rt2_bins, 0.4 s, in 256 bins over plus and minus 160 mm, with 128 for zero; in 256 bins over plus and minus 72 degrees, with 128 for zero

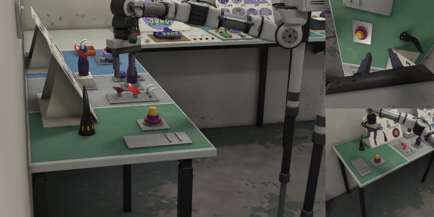R 884 140 994, -1 0 -100, 90 44 -1, 48. Base. Camera 1116 1908 1455, -19 -93 -31, -98 20 1

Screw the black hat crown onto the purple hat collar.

0 128 128 128 128 128 128 144 162 137 128
